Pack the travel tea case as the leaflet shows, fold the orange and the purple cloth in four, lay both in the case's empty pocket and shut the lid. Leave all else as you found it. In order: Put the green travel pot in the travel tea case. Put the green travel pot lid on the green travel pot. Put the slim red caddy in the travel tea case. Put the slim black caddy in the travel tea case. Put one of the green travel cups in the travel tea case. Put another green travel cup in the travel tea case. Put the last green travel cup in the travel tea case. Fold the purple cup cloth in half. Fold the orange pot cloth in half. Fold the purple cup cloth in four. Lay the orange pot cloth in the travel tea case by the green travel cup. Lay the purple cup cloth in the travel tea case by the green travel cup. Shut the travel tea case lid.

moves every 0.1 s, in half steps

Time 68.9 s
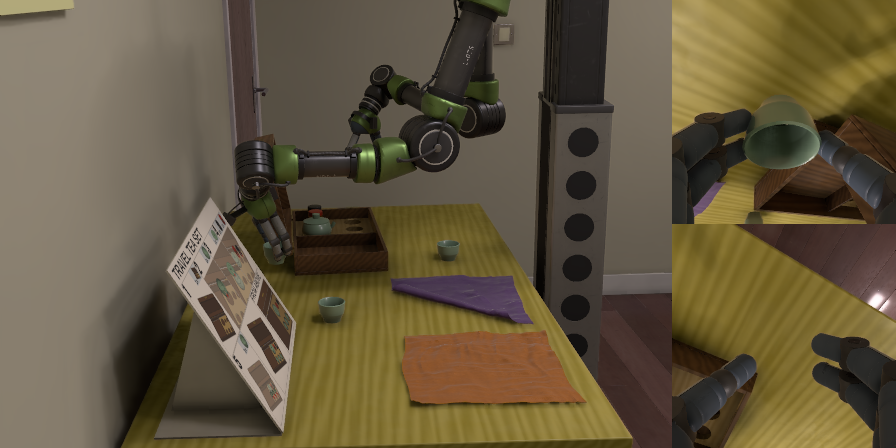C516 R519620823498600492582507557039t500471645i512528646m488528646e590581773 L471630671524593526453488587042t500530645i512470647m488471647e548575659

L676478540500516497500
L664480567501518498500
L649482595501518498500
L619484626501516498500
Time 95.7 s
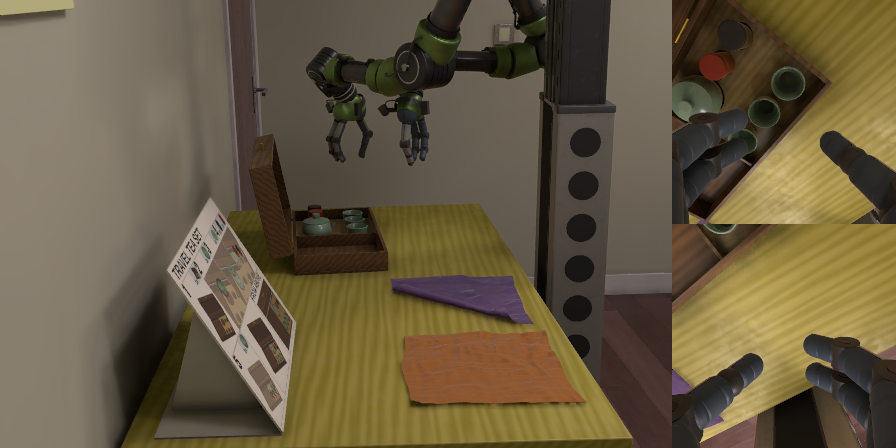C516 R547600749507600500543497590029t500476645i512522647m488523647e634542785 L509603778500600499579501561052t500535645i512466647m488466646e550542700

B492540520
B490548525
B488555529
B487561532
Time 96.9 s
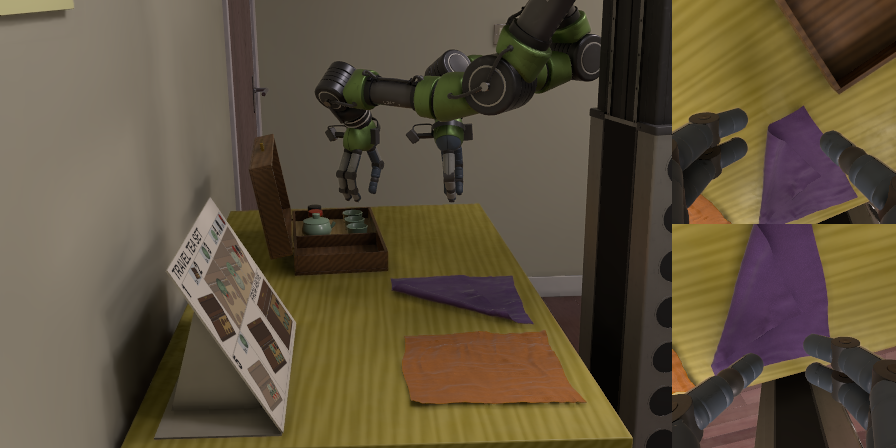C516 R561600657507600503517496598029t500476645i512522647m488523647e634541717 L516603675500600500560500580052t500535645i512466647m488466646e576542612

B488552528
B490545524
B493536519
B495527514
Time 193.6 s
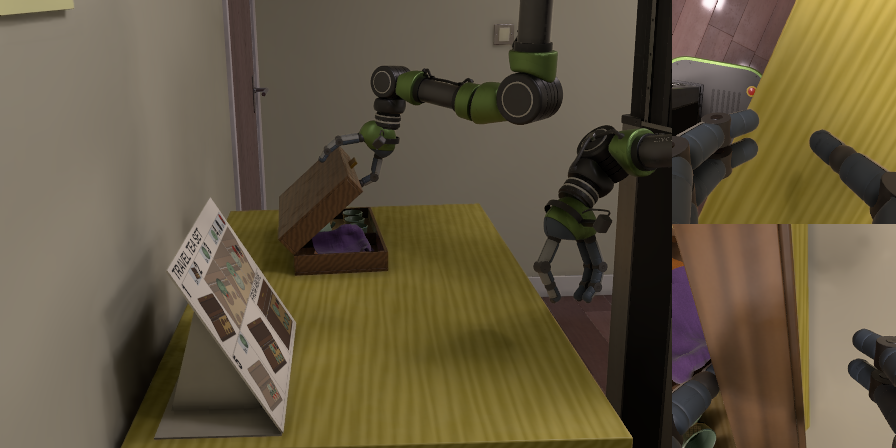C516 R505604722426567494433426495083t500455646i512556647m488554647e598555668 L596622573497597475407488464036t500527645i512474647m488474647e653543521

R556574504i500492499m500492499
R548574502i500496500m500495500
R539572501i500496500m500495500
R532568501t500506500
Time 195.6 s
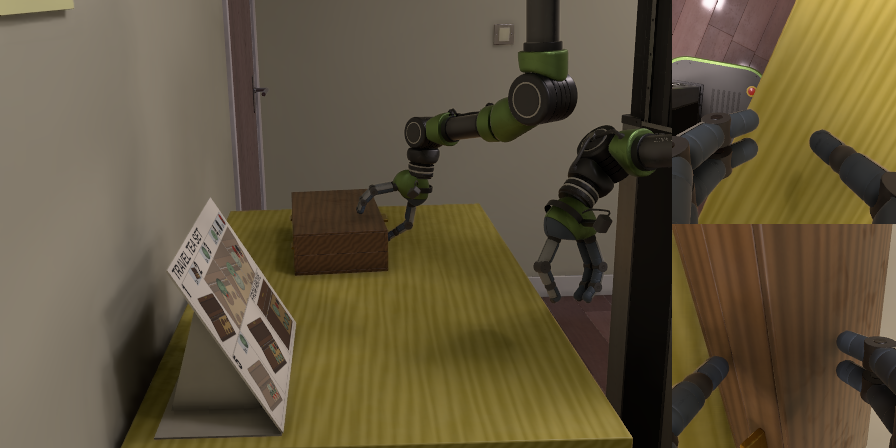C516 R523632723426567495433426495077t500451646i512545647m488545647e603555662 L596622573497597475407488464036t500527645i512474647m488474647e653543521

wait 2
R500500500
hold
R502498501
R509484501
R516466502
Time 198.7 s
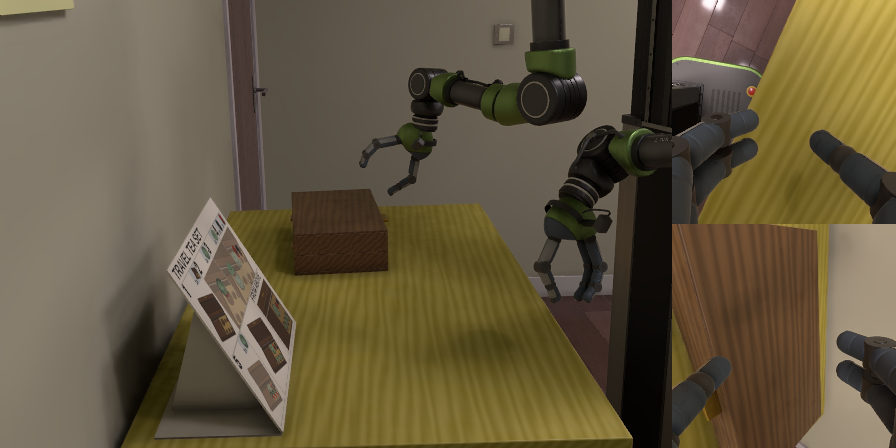C516 R525605724426567495433426495076t500453646i512545647m488545647e606554657 L596622573497597475407488464036t500527645i512474647m488474647e653543521

done
